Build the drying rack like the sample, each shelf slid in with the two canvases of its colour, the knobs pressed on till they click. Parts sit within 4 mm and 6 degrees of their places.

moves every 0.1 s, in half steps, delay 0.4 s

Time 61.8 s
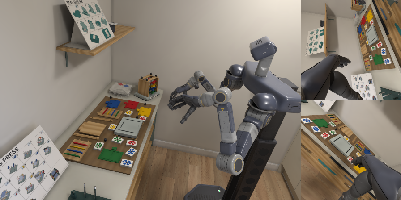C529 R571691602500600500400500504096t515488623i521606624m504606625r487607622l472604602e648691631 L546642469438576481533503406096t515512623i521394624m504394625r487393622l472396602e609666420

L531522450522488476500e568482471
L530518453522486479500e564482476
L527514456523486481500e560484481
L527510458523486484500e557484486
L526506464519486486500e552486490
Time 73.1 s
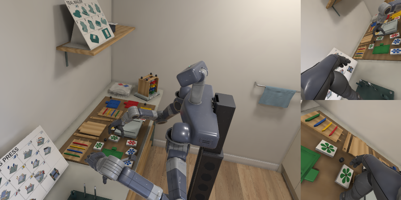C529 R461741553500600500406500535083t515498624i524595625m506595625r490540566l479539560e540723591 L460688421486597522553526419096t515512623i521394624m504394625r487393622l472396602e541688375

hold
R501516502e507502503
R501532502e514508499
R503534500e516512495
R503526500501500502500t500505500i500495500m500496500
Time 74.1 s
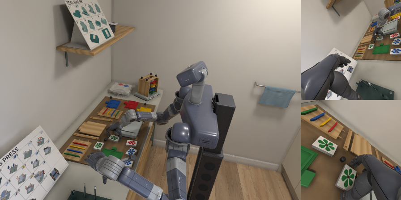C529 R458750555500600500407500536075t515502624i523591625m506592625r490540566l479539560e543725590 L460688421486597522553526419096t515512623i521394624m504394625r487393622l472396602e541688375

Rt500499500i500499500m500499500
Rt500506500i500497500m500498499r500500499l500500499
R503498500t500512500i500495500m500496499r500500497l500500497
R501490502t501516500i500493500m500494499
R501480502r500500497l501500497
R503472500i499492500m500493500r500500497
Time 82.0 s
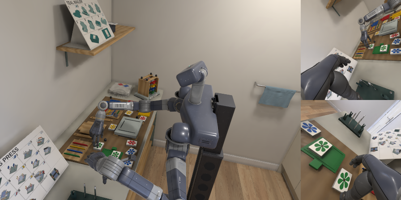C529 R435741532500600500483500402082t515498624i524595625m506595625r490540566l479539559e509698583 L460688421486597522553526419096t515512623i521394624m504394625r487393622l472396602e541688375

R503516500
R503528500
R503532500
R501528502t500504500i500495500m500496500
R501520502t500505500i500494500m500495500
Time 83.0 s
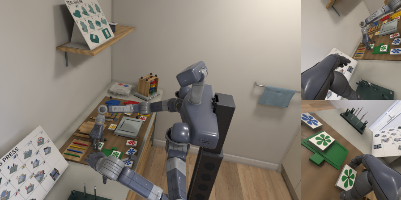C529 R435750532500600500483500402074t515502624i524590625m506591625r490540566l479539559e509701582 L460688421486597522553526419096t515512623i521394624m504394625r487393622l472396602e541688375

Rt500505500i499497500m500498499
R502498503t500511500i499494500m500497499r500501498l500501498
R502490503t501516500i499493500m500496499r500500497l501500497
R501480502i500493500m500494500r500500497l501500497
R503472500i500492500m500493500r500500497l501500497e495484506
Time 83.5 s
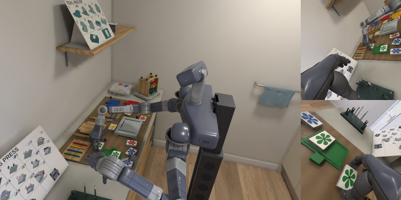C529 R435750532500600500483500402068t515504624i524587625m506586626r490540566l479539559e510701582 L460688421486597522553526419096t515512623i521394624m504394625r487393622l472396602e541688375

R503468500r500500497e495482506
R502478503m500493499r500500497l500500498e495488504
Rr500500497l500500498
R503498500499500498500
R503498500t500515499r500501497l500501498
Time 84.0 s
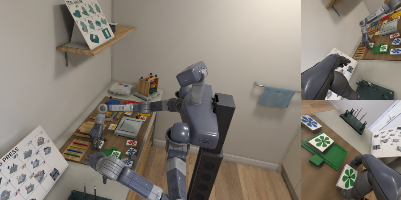C529 R435746532499600501482500402066t515506624i524586625m506586625r490540562l479539555e509700582 L460688421486597522553526419096t515512623i521394624m504394625r487393622l472396602e541688375

hold
R504498499
R513488491
R524478478r499501499l500501500
R541478458500502500500
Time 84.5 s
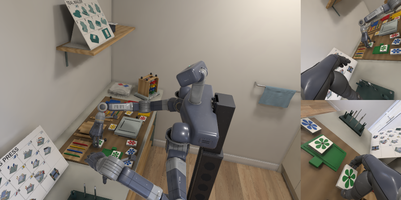C529 R435744532500600500483500402066t515506624i524586625m506586625r490541558l479540552e509698583 L460688421486597522553526419096t515512623i521394624m504394625r487393622l472396602e541688375

R555486443499504498500
R557498442499504498500r500502499l500501499
R551508448499504498500e515520504
R536512461
R522514479
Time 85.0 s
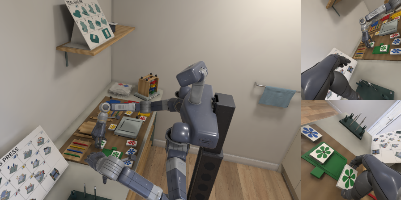C529 R443740523501600500481500402065t515506624i524586625m506586625r490542556l478541551e512701585 L460688421486597522553526419096t515512623i521394624m504394625r487393622l472396602e541688375

R511510492
R506504498
hold
hold
R501512502498502501500
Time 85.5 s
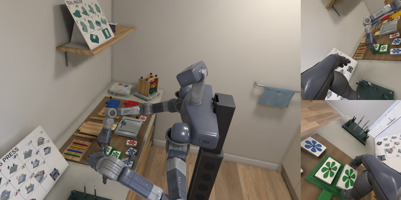C529 R451743514501600500479500402065t515506624i524586625m506586625r490543556l478542550e514705585 L460688421486597522553526419096t515512623i521394624m504394625r487393622l472396602e541688375

R501524502500504503500
R501522502
R503514500
R503510500
R503506500t501511500i499494500m500495499
Rt500504500i500498500m500498500
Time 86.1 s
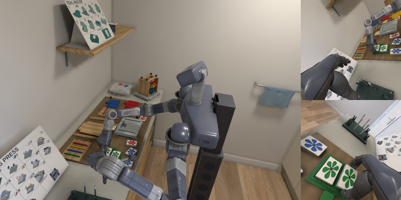C529 R451746514500600499478499402065t515506624i524586625m506586625r490543556l478542550e516707585 L460688421486597522553526419096t515512623i521394624m504394625r487393622l472396602e541688375

Rt500499500i500501500m500501500
Rt500498500i500502500m500502500
Rt500497500i500504500m500504500
Rt500496500i500504500m500504500
Rt500497500i500505500m500505500r500498504l500498504
Rt500499500i500503500m500503500l500499503
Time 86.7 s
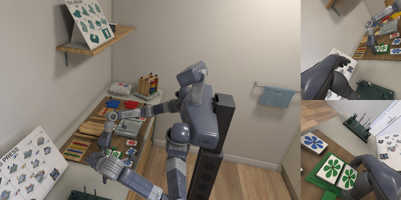C529 R451749514500600499478499403068t515504624i524587625m506587625r490543556l478542550e516708585 L460688421486597522553526419096t515512623i521394624m504394625r487393622l472396602e541688375

Rr500498507l501498505
Rr500500504l501499503
Rr500500504
Rr500500502l500500502
Rr500500502
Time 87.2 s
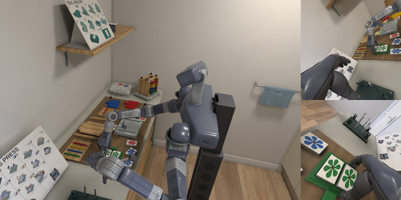C529 R451749514500600499478499403078t515500624i524593625m506593625r490542559l478540553e516708585 L460688421486597522553526419096t515512623i521394624m504394625r487393622l472396602e541688375

R501494502r500500502l500500502
R502476506
R503456515t500498500i500502500m500502500r500499501l501500502
R502452548
R502460580500498500500i500502500m500502500e514480539
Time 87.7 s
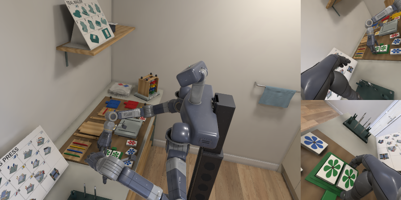C529 R451749514500600499478499403078t515501624i524593625m506593625r490541565l478539558e516708585 L460688421486597522553526419096t515512623i521394624m504394625r487393622l472396602e541688375

R501472603e523482545
R501484613500498500500e527488540
R499490614e526490536
R501494613500498500500e524488532
R501496613
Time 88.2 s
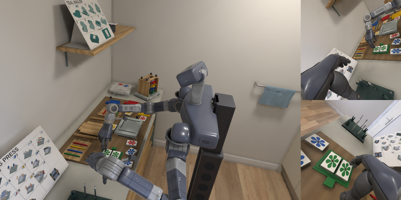C529 R451739526500600499478499402082t515499624i524595625m507595625r490540566l479539560e518705590 L460688421486597522553526419096t515512623i521394624m504394625r487393622l472396602e541688375

R501498613502498499500
R501502613503498500500
R499504612501498502500
R501506603500498500500e502474516
R500508589e497474512
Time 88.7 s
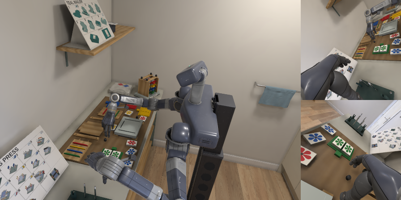C529 R451737557500600499480499402082t515499624i524595625m507595625r490540566l479539560e525702600 L460688421486597522553526419096t515512623i521394624m504394625r487393622l472396602e541688375

R500518562e495486504
R502522533
R502514513
hold
hold
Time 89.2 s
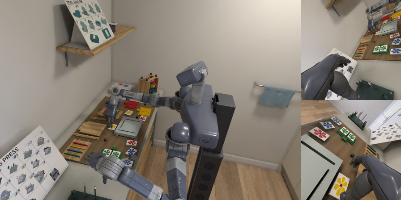C529 R450739585500600499481499402082t515499624i524595625m507595625r490540566l479539560e527697605 L460688422486597522553526419096t515512623i521394624m504394625r487393622l472396602e541688375

hold
R503500500
hold
hold
hold
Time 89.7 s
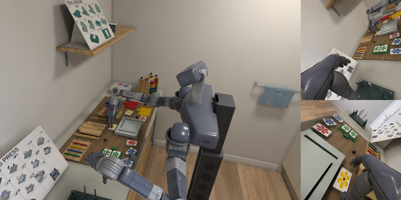C529 R450742588500600500481500402082t515499624i524595625m507595625r490540566l479539560e527696605 L460688421486597522553526419096t515512623i521394624m504394625r487393622l472396602e541688375

R503516500500498500500
R504532499
R504534499
R501528502t500505500i500495500m500496500
R501520502t500506500m500495500
R503512500t500506500i500495500m500495500
R502506499501500502500t500506500i500495500m500495500
Rt500506500i500495500m500495500
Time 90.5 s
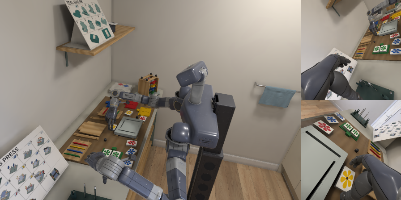C529 R451747587500600500482500402082t515499624i524595625m507595625r490540566l479539560e527699604 L460688421486597522553526419096t515512623i521394624m504394625r487393622l472396602e541688375

R503498500t500501500i500495500m500495500
Rt500503500i500498500m500499500
Rt501509500i499497500m500498499r500500498l500500499
Rt501515500i499495500m500496499r500500497l500500497
R503490500t501515500i499494500m500494499r500500497
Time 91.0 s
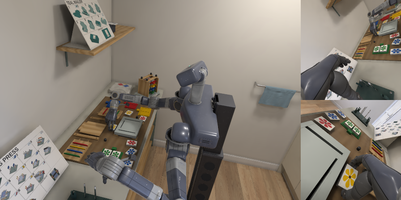C529 R450751587499600500482500402067t515506624i524588625m506588625r490540566l479539560e527700603 L460688421486597522553526419096t515512623i521394624m504394625r487393622l472396602e541688375

R503480500t500515499i500492500m500493499r500500497l501500497
R501470502r500500497
R502468499r500500497l501501498
R502480499r500500497l500500498
R503492500
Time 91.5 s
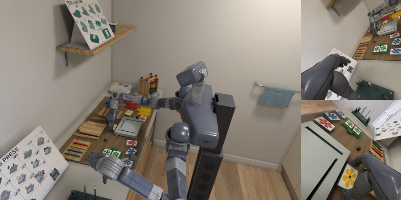C529 R451750587499600500482500402066t515507624i524588625m506588625r490540563l479539557e527700603 L460688421486597522553526419096t515512623i521394624m504394625r487393622l472396602e541688375

Rt501514500m499493500r500501497l500500498
hold
R503496500
R507478507500504500500r499501499l500501499
R516460518500510500500e520488520
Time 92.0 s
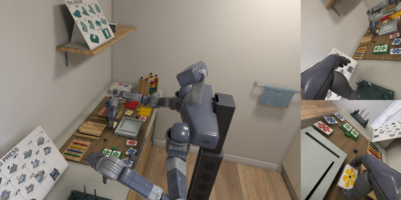C529 R451745587499600500482500402066t515507624i524587625m507588625r490540559l479539554e527698604 L460688421486597522553526419096t515512623i521394624m504394625r487393622l472396602e541688375

R535454541500524500500e547494535
R556458563499538498500i499492500m500493499r500501499l500501499
R569470578497546500500
R571482584499550498500
R572492586499550498500e592520517
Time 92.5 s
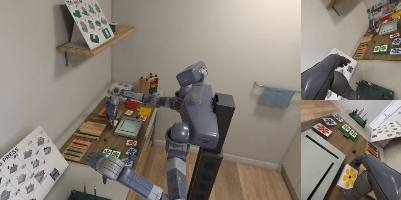C529 R452740589499600500479500402066t515507624i524587625m506587625r490541557l478541552e529697606 L460688421486597522553526419096t515512623i521394624m504394625r487393622l472396602e541688375

R572496586499550498500e590518511
R574500585499550498500e584520503
R571504584500550500500e578520495
R571506584500550500500e572518490
R572506586499552498500e565514487
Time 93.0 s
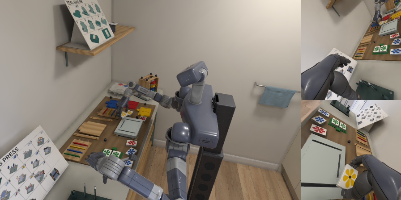C529 R469733610500600500440500420066t515507624i524587625m506587625r490542556l478542551e553702614 L461688422486597522553526419096t515512623i521394624m504394625r487393622l472396602e541688375

R572510586500552497500e558512488
R571512584500550497500e552510487
R572514582499550498500e545510484
R572516582500548500500e540510483
R565518576502544499500e534508485
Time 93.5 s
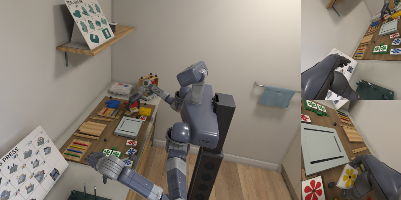C529 R489734633500600498410499457066t515507624i524587625m506587625r490542556l478542551e574707613 L461688422486597522553526419096t515512623i521394624m504394625r487393622l472396602e541688375

R554522564502538499500e523506488
R537526545500526500500e515508489
R522526524500516500500
R511516509
hold
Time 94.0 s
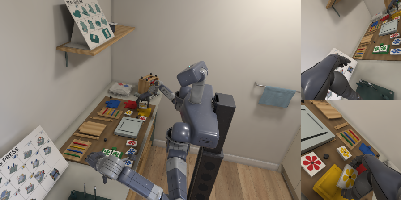C529 R509739658501600498400501506066t515507624i524587625m506587625r490542556l478542551e587710608 L461688422486597522553526419096t515512623i521394624m504394625r487393622l472396602e541688375

hold
hold
hold
hold
R499498498
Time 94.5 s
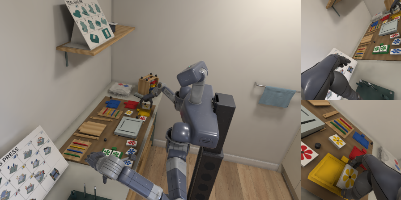C529 R513744663500600498401501516066t515507624i524587625m506587625r490542556l478542551e588711607 L460688422486597522553526419096t515512623i521394624m504394625r487393622l472396602e541688375

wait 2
R502498499
hold
R502500499
R499512498
R496522498502502499500
R498522497
R500514497
R503508500
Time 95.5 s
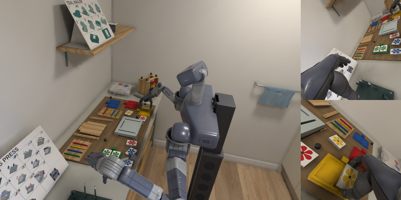C529 R513744662500600498401501516066t515507624i524587625m506587625r490542556l478542551e588711607 L460688422486597522553526419096t515512623i521394624m504394625r487393622l472396602e541688375

R503506500t501511500i500494500m500495500r500501500
Rt500504500i500498500m500498500
Rt500499500i500501500m500501500r500499500
Rt500498500i500502500m500502500r500499500
Rt500497500i500504500m500504500
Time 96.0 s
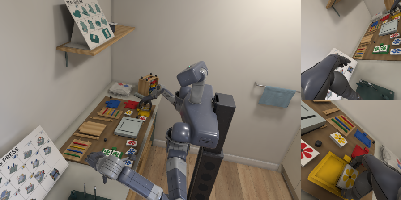C529 R512749662501600498401501517066t515507624i524587625m506587625r490542556l478542551e587714606 L460688422486597522553526419096t515512623i521394624m504394625r487393622l472396602e541688375

Rt500497500i500505500m500505500
Rt500497500m500506500
hold
Rr500500501l500500501
Rm500499500
